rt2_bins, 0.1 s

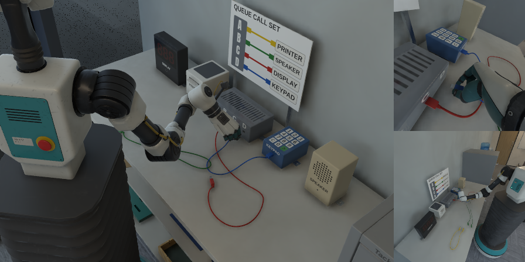R 439 -484 43, 26 -22 -94, -65 -76 0, 3, tips 17 33 125, 16 58 126, 7 45 63, -10 43 56, -22 41 51. Base. Camera -788 -499 1119, 75 10 -65, 13 -99 0

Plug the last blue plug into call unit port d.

0 127 128 123 128 127 126 255 128 128 128 128 128 128 128 128 128 128 128 128 128 128 128 128 128 128
